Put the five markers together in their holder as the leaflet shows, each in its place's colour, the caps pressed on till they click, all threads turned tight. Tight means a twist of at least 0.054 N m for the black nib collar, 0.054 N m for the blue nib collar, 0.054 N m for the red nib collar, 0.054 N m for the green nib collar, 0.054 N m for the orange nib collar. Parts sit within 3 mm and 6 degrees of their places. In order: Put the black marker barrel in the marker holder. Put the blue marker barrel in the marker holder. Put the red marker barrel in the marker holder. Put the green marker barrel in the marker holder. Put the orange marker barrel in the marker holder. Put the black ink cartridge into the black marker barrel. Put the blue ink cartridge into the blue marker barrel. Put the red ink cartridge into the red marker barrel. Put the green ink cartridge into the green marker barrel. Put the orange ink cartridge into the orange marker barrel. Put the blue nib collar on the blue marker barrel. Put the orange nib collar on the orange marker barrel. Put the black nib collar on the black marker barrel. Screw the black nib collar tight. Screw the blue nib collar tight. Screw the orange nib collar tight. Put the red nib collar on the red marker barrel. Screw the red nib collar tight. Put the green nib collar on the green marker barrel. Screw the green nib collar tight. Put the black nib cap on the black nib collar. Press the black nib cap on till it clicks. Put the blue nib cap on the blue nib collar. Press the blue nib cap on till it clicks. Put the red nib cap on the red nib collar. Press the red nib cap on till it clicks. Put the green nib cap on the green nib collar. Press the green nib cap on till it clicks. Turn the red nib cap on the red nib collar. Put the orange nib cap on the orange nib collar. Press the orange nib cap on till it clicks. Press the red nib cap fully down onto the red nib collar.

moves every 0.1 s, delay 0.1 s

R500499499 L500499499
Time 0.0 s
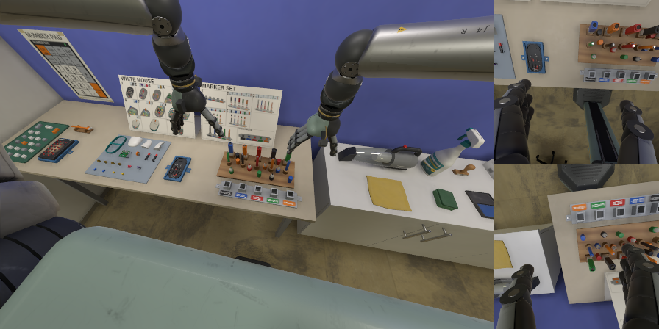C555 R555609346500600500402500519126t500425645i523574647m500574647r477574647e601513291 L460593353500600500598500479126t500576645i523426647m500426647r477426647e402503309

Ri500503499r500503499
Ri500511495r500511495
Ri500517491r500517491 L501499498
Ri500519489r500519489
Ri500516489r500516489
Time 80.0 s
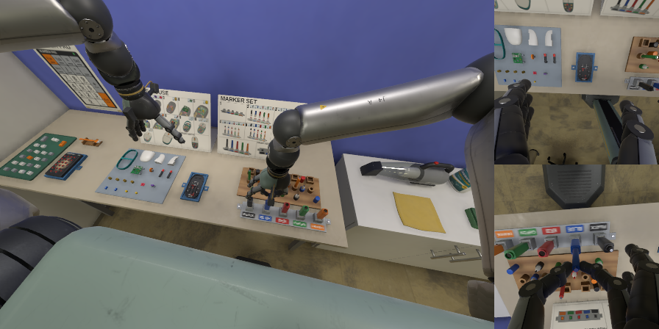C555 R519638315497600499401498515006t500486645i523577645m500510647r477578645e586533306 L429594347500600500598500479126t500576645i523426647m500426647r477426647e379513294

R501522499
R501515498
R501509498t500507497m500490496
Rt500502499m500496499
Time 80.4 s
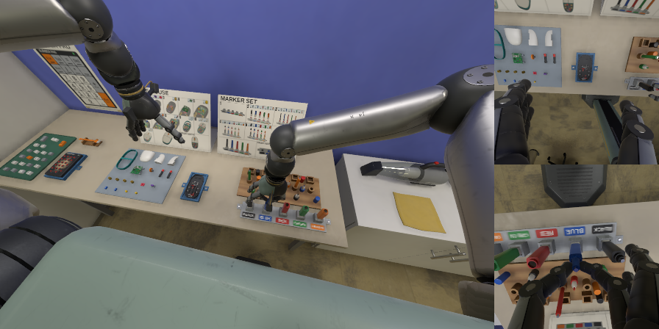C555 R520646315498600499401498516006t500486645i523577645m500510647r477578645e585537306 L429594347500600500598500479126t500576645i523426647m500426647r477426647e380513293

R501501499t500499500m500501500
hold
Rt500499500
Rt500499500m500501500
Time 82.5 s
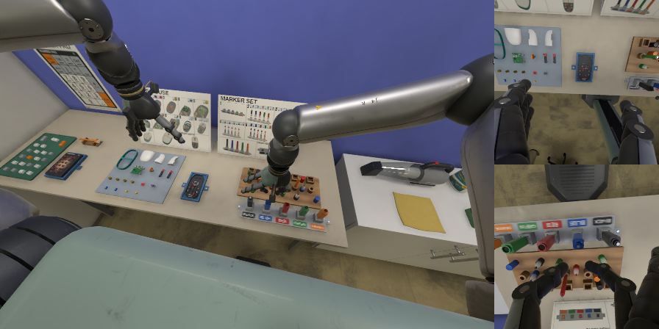C555 R523637321500600500401500515024t500478645i523602629m500520646r477602630e587531305 L429594347500600500598500479126t500576645i523426647m500426647r477426647e380513294

R527505544e503505500
R523507536e501506501
R518509526e499507502
R510509514
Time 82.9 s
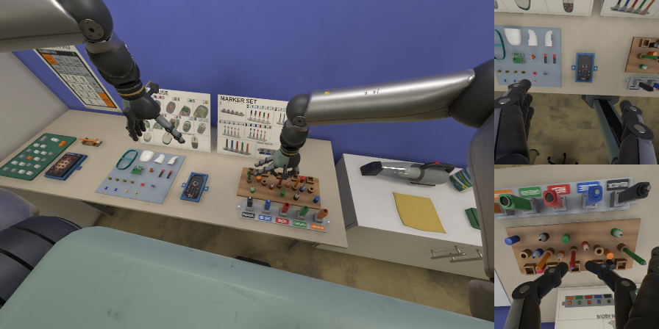C555 R534640340500600499401500515024t500478645i523602629m500520646r477602630e589532304 L429595347500600500598500479126t500576645i523426647m500426647r477426647e379513293

R505509506
R502505501501501500500
hold
hold
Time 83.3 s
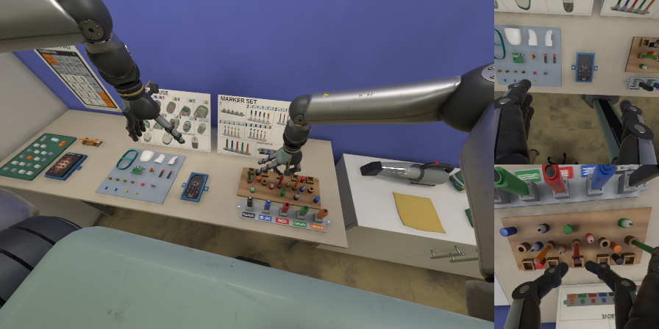C555 R536643344500600500401500516024t500478645i523602629m500520646r477602630e589534305 L429595347500600500598500479126t500576645i523426647m500426647r477426647e379513293

hold
hold
R500504499
R500509500
R501513499
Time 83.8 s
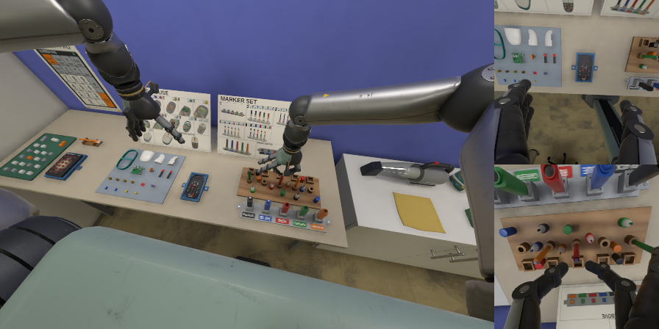C555 R536644344500600500401500516024t500478645i523602629m500520646r477602630e589535305 L429595347500600500598500479126t500576645i523426647m500426647r477426647e379513293

R501515499
R501513499
R500508499
R501503499
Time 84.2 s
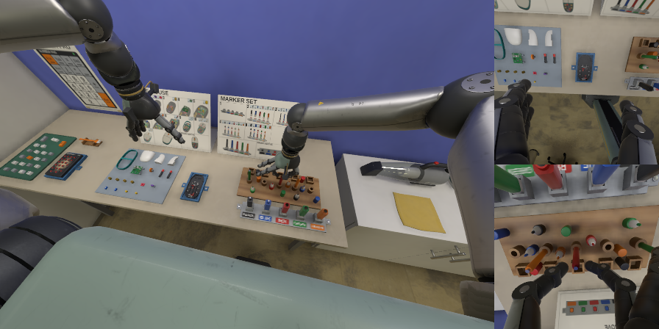C555 R536650344500600500401500516024t500478645i523602629m500520646r477602630e588539306 L429595347500600500598500479126t500576645i523426647m500426647r477426647e379513293

hold
hold
Rt500502500m500499500
Rt500505500m500495500
hold
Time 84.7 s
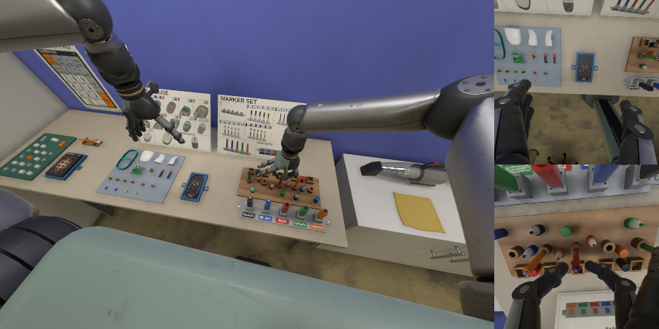C555 R536651345500600500401500516024t500479645i523602629m500520646r477602630e588540306 L429595347500600500598500479126t500576645i523426647m500426647r477426647e379513293

Rt500505500m500495500
Rt500505500m500495500
Rt500505500m500495500
Rt500505500m500495500
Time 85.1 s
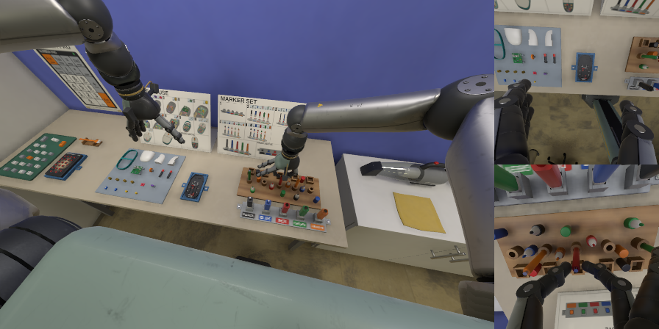C555 R536651345500600500401500516012t500484645i523602629m500514647r477602630e588540306 L429595347500600500598500479126t500576645i523426647m500426647r477426647e379513293

Rt500501499m500498499
Rt500503498i500498501m500493497r500499501
Rt500506497i500494505m500489495r500496503
Rt500508497i500494505m500487495r500492506
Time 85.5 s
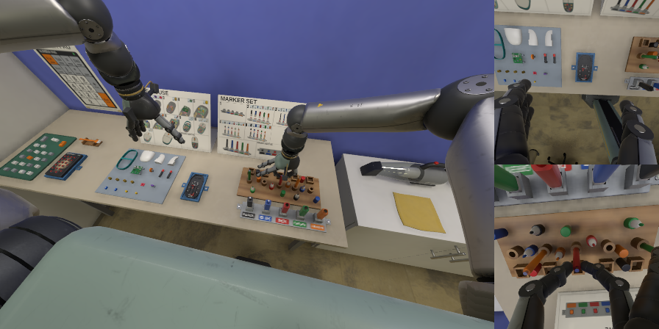C555 R536651345500600500401500516009t500486645i523601630m500513647r477602630e588540306 L429595347500600500598500479126t500576645i523426647m500426647r477426647e379513293

Ri500494505m500488495
Rt500508497i500494505r500494505
Ri500493505r500493504
Ri500493504r500493504
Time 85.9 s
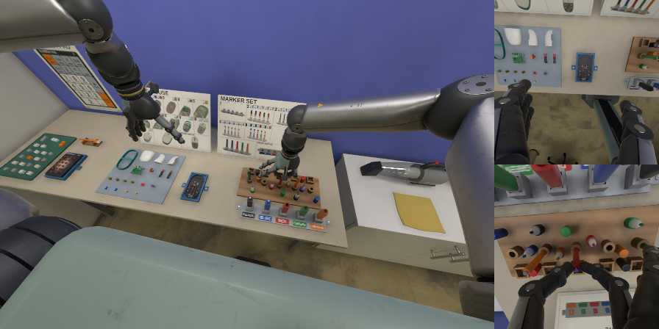C555 R536651345500600500401500516007t500487645i523594637m500511646r477594636e588540306 L429595347500600500598500479126t500576645i523426647m500426647r477426647e379513293

R500498499i500494504r500493504
R500493499i500493504r500493504
R500486498i500493504r500493504
R501476497i500495502r500493504
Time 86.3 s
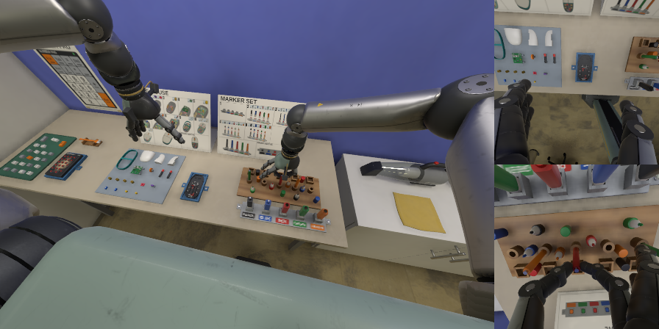C555 R536649345500600500401500516007t500487645i523585642m500511646r477585642e588538305 L429595347500600500598500479126t500576645i523426647m500426647r477426647e379513293

R501468493i500496502r500494503e503479495
R501467482
R501469470i500496502
R501474462
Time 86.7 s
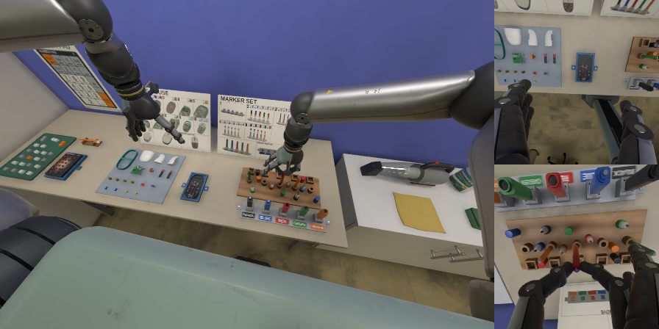C555 R536638341500600501401500516007t500487645i523581644m500511646r477578645e591531303 L429595347500600500598500479126t500576645i523426647m500426647r477426647e379513293

R501476459499499500500
R501477458e514483487
R501478459
R501484464
